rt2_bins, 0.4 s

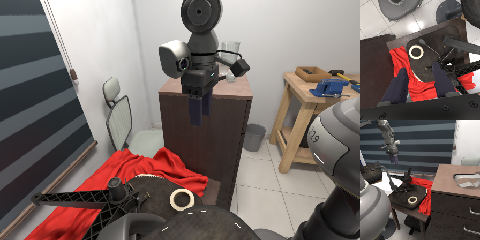R 467 40 1213, -1 0 -100, 31 95 0, 46. Camera 426 416 1434, 21 -82 -53, -97 -22 -4

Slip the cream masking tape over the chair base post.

0 142 93 68 129 128 74 132
